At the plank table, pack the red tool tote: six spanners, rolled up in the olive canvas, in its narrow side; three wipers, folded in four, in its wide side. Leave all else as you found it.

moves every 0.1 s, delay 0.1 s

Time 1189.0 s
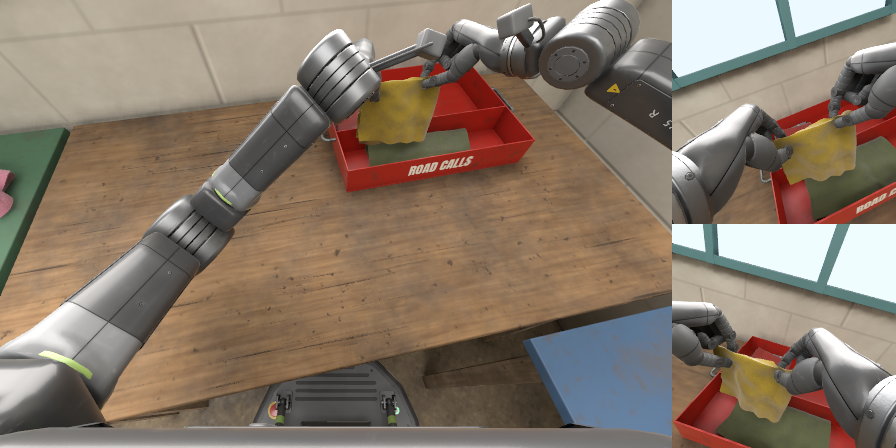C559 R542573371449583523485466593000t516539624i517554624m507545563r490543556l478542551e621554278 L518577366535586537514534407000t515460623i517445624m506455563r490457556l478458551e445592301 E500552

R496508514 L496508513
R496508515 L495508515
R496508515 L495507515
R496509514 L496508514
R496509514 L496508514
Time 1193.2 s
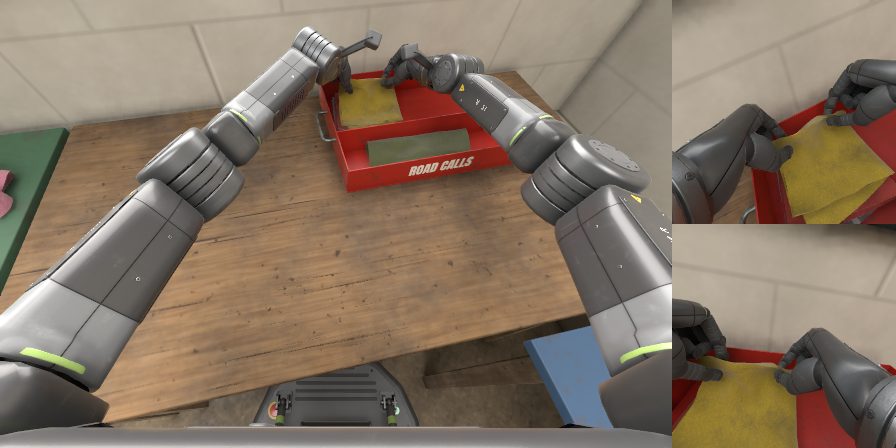C559 R533604420448578535507463593000t516539623i517554624m507545563r490543556l478542551e577569305 L509604412534591523509521403000t515460623i517445624m506455563r490457556l478458551e454569309 E500552

hold
hold
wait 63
R499499498 L498499498
R499501498 L498500498
R499503498 L499502498e502496501
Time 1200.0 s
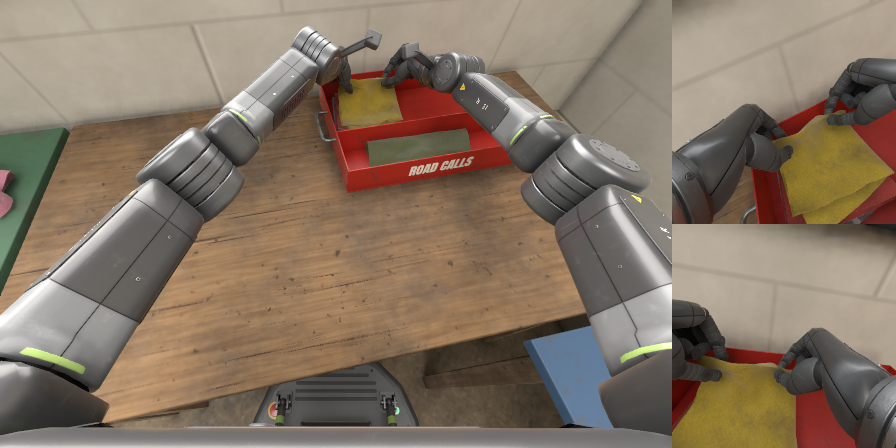C559 R533604420448578535507464593000t516539623i517554624m507545563r490543556l478542551e577569305 L509604412534591523509521403000t515460623i517445624m506455563r490457556l478458551e454569309 E500552

R499504498 L499504499e503495501
R499505498 L498504500e503496501
R499506499t501517493i503484493 L498505499t502484494e504498501
R499504499t500514495i502487495 L499503499e504497500
R499501498t500513496i501488496 L499501499t502485494i503516493e504496501
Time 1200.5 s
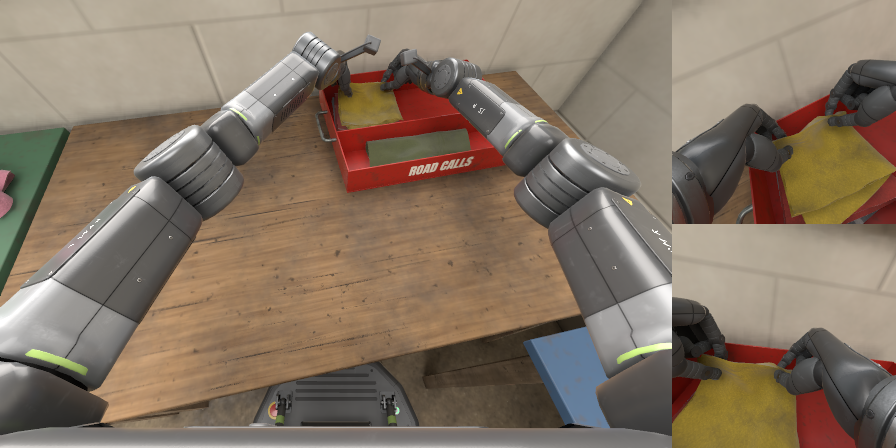C559 R533607420448578535507464593000t516539624i517554624m507545563r490543556l478542551e575571306 L509607413534591523509521403000t515460623i517445624m506455563r490457556l478458551e454568309 E500552

R499500498t499509497i500492497m500500502r500499502l500499501 L499500499t501490496i502511495m500500502r500501502l500501501e504496501
Rt499501499i500500499m500499507r500499504l500499503 L499499499t500500499i500502499m500500504r500502506l501501503
R498499498t499494501i499507501r500497507l501497506 L498499499t499508501i498494501m500503508l501503506
R498499498t499495501i499505501m500499508r500498507l501498507 L498499499t499509502i498493502m500501509r500501508l501502507
Rt499491501i499508501r500499505 L498499500t500511502i498490501r500501505
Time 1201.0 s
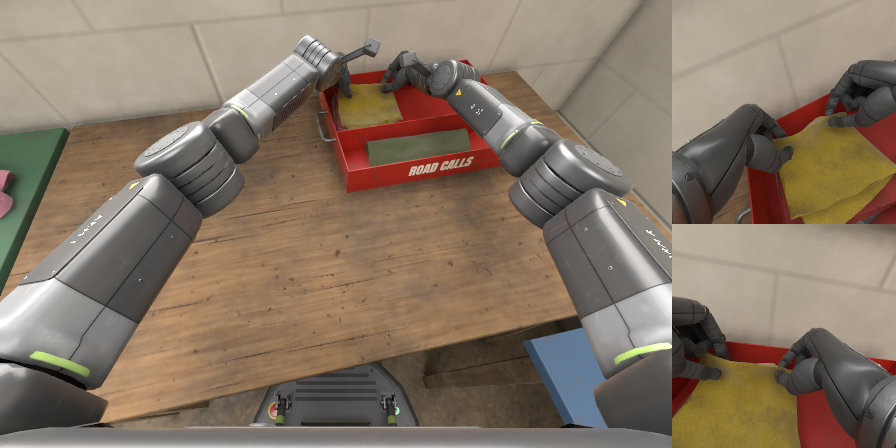C559 R533608421448578535507464593000t516538624i516556624m507544568r490541560l478540554e574571306 L509608414534591523509521403000t515462623i517443624m507456567r490459561l479460554e455567309 E500552

Rt500496500i500503500 L499499500t500505501i499496500e507493501
R499498498t500495500i499504500m499500502r500500502 L499499500t500505500i500496500r500500501l500500501e509492500
R499498499t500499500i499502500r500500501 L499498501500500500500t500501500i500499500m500500501e510493500
Rt500496500i499504500 L499498500t500505500i500495500e512495499
Rt500498500i500502500 L498499500t500501500i500498500e512497498
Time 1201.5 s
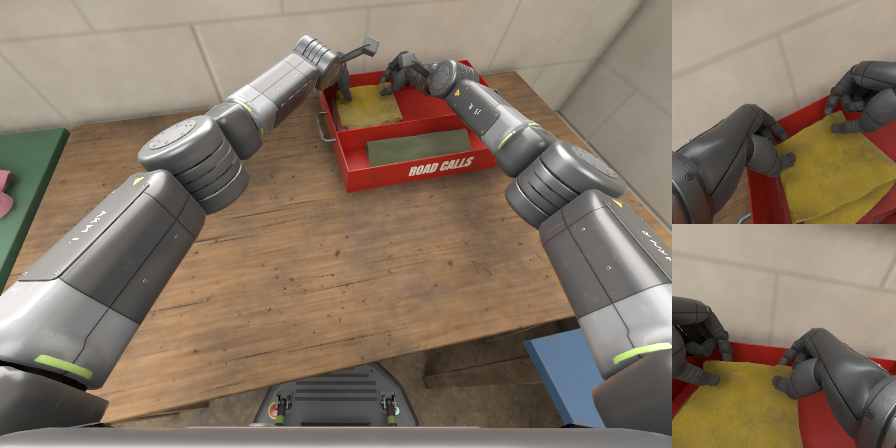C559 R532608421448578535507464593009t515530625i515564625m506543574r490540566l479539559e573572306 L509608415534591523509521403012t515472624i515434626m507456574r490460566l479461559e458564310 E500552

R499496498500501500500t500497500i500504500 L498498500t500505500i500495500e513496497
Ri500502500 L498499499t500502500i500498500e513496497
Rt500498500i500503500 L498499499t500504500i500496500e511497498
Le509498499
hold
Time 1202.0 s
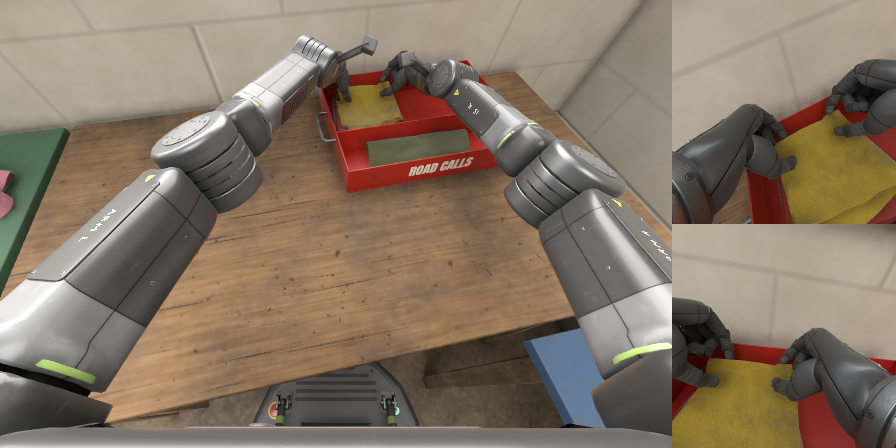C559 R532608421449578535508464593014t515526625i515567625m506543574r490540566l479539559e573572306 L509608416534591523509521403019t515477624i515430625m507456575r490460566l479461559e463562309 E500552

hold
hold
hold
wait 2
R499497498 L498497497
R498495498 L498495497
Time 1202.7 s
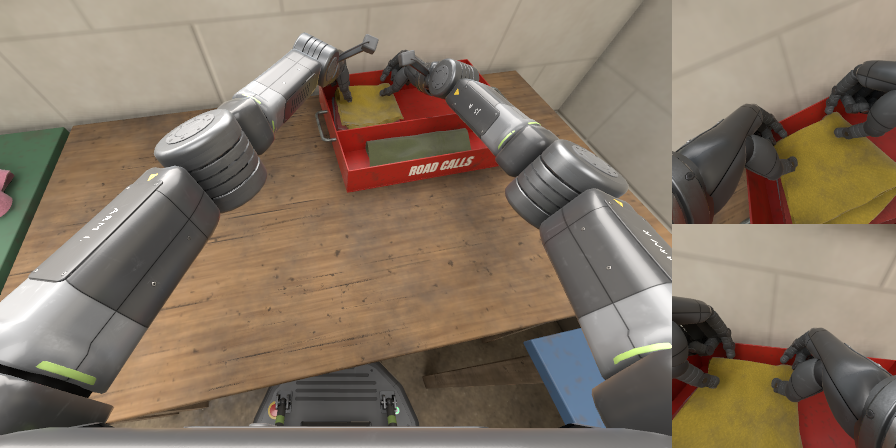C559 R533608421449578535508464593015t515526624i515568625m506543574r490540566l479539559e573572306 L509608416534591523509521403021t515479624i515428626m507456575r490460566l479461559e464562309 E500552

R498491498501500500500 L498492498501500500500
R499489498 L498489498502500500500
R500487498501500500500 L497486498503500500500
R499484497502500499500t500499500 L497484498503500500500
R501481496503500499500 L497482497504500500500e482495504
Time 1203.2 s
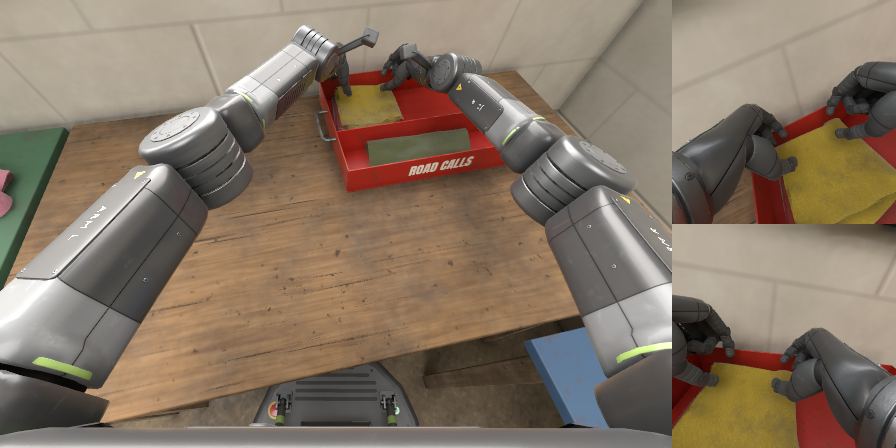C559 R532604421449578536508463592015t515526624i515568625m506543574r490540566l479539559e575570306 L508604417533591525509524403021t515479624i515428626m507456575r490460566l479461559e459562310 E500552

R503479495503500500500t501498500i500502500 L497480495505500500500
R504479494503500500500 L495479492505500501500
R504478493503500500500t500497500i499502500 L495479491505500500500t500501500i499499500
R507478491503500500500t500498500i500502500 L494479489505500500500
R509480489503500500500t500498500i500502500 L494481486504501500500t500502500i500498500
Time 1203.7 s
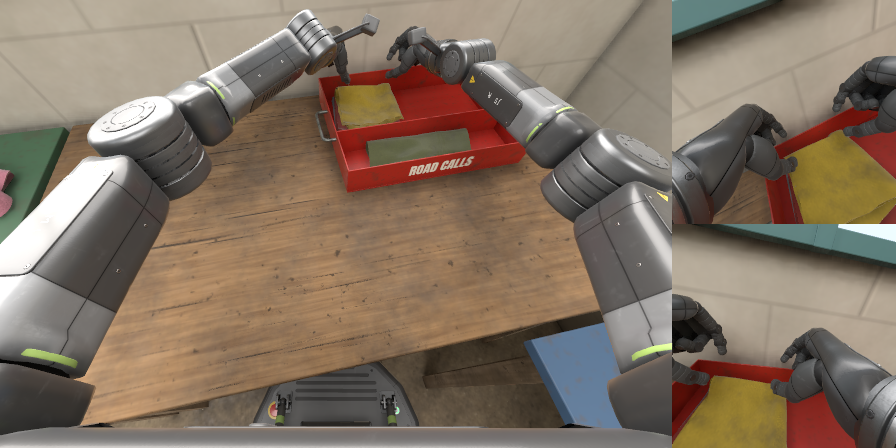C559 R535593420449576540508458590019t515523624i515570625m506543574r490540566l479539559e582566304 L507594415533588533509532406022t515479624i515427626m507456575r490460566l479461559e447560311 E500552

R512482487t500497500i500503500 L494481483503501500500t500503500i500498500
R513483486501500500500 L494483481502500500500t500502500
R514483485501499500500t500495500i500504500 L493484480502500500500t500504500i500497500
R515484484501499500500t500498500i500502500 L493484479502500500500t500502500i500498500e478494497
R516484484501500499500t500495500i500505500 L492484479t500505500i500495500
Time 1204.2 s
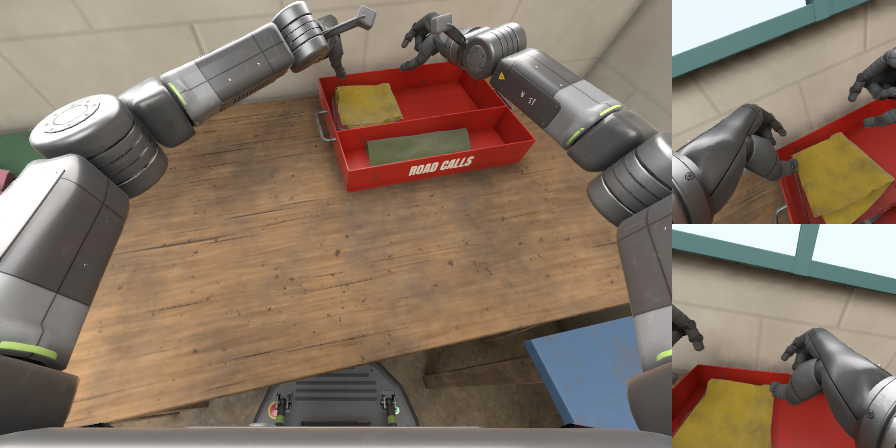C559 R542585414449575542508455589026t515519624i515575625m506543574r490540566l479539559e594564300 L504585406533587538509537408027t515483624i515424626m507456575r490460566l479461559e433559311 E500552

R516484484t500498500i499502500 L493484479501500500500t500502500i500498500
R515485485501500500500t500494500i499506500 L493486479501500501500t500505500i500495500
R515485485t500498500i500502500 L492485478502500501500t500502500i500498500
R516484484t500494500i500506500 L491485477t500505500i500495500
R516484482500500499500t500498500i500501500 L490485475t501502500i500498500
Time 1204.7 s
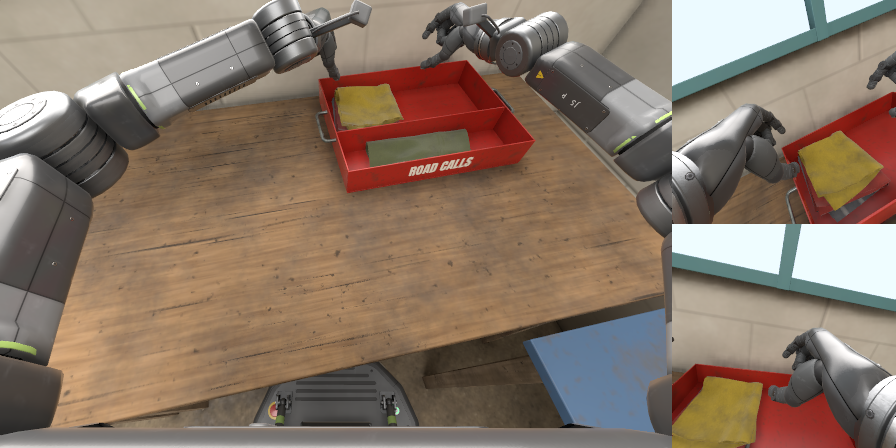C559 R551578407450575544508454588033t515514625i515580625m506543574r490540566l479539559e605562293 L500578396532586541509540409034t514487624i515419626m507456575r490460566l479461559e422556309 E500552

R517485480t500494500i500506500 L487485473t501506500i500495500e479492494
R517486478499501498500t500498500i500502500 L485486470499500501500t500502500i500498500
R518486477498501498500t500494500i500506500 L484487468498500502500t500506500i500494500
R517485477497501498500t500497500i500502500 L483487467497500502500t500503500i500497500
R517487477497501498500t500494500i500506500 L482487467497499501500t500506500i500494500
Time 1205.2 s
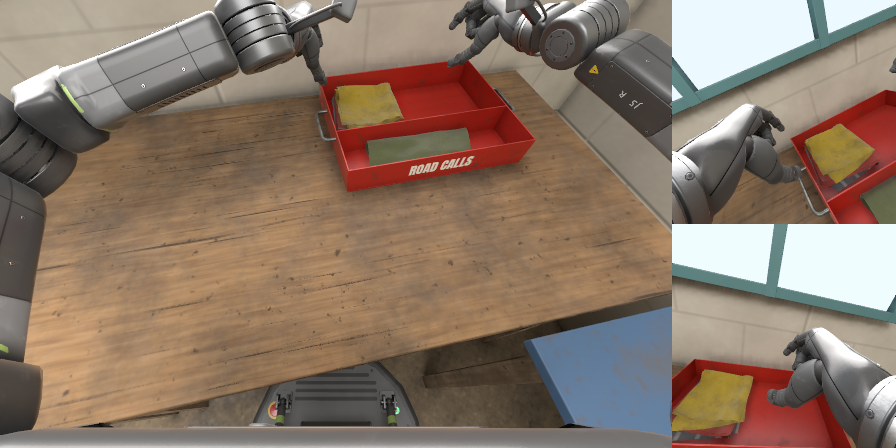C559 R561570396452577543508455589043t515507625i515587626m506543574r490540566l479539559e615558285 L493571381530587540508539408044t515494625i515412626m507456575r490460566l479461559e410553305 E500552

R517487477497501497500t500497500i500503500 L483487468497499501500t500503500i500497500e479490489
R516488479498501497500t500495500i500505500 L484489470497500501500t500505500i500496500
R513489481498500498500t500496500 L486490474497500501500i500497500
R509493486498500499500i500503500 L490493481498500501500
R505495492 L494495488
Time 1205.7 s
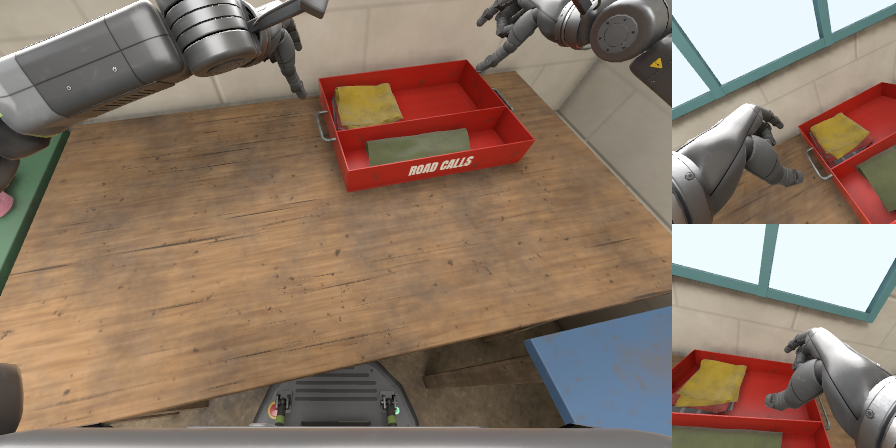C559 R569565386456580541508458591053t515500625i515593626m506543574r490540566l479539559e623554276 L485565366528589536509535407053t515500625i515407626m507456575r490460566l479461559e400549300 E500552

R502497496 L497497494
R500498498500500499500
L499499499
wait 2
L499499499
hold
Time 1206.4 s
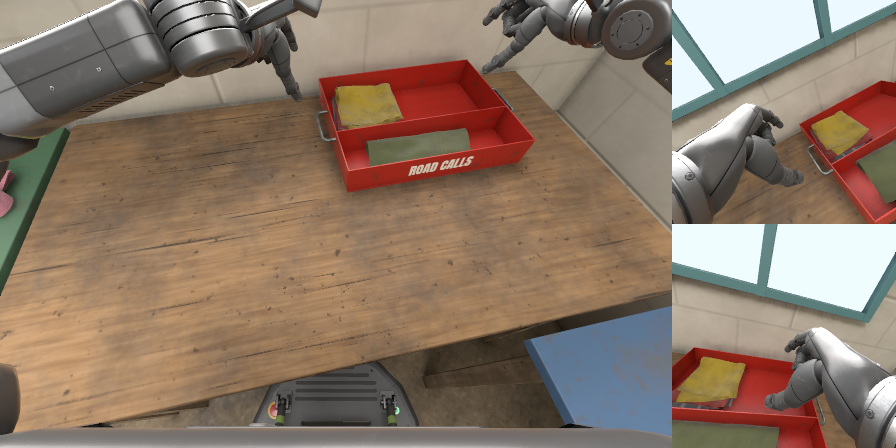C559 R570565384457581540508459591054t515500625i515594626m506543574r490540566l479539559e624554274 L484565364528589535509534407054t515500625i515406626m507456575r490460566l479461559e399548299 E500552

R499499500 L499499500
hold
R499499500
hold
hold
hold
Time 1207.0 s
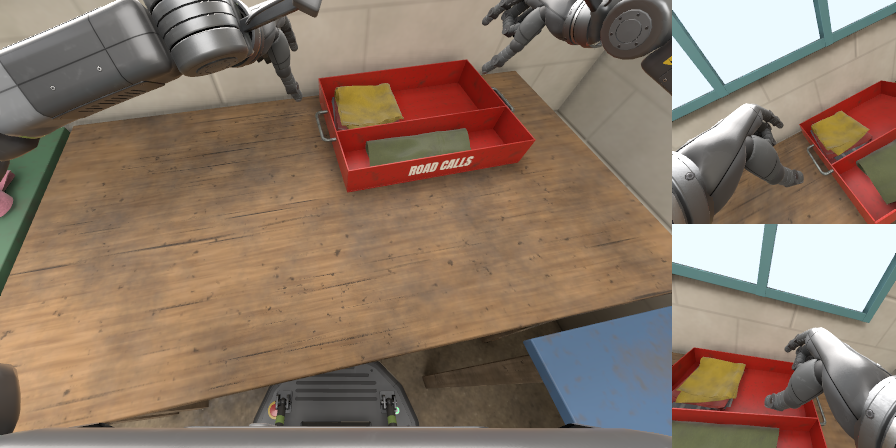C559 R570565385457581540508459591054t515500625i515594626m506543574r490540566l479539559e624554274 L484565364528589535509534407054t515500625i515406626m507456575r490460566l479461559e399548299 E500552

hold
hold
hold
hold
hold
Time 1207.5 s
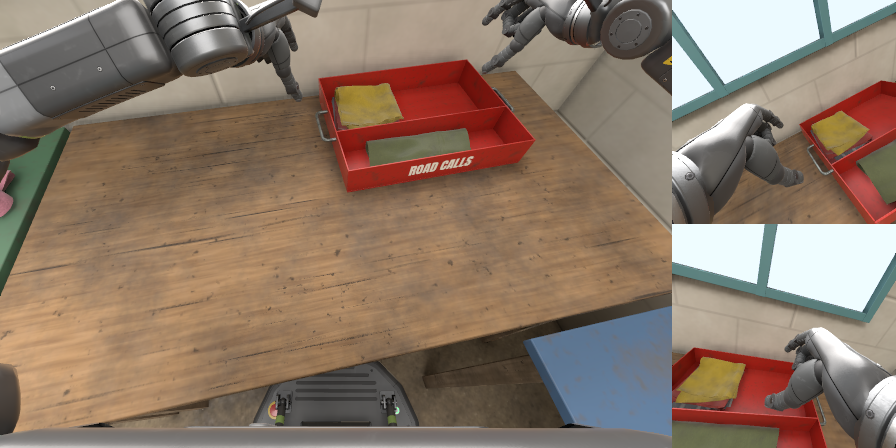C559 R570565385457581540508459591054t515500625i515594626m506543574r490540566l479539559e624554274 L484565364528589535509534407054t515500625i515406626m507456575r490460566l479461559e399548299 E500552

done
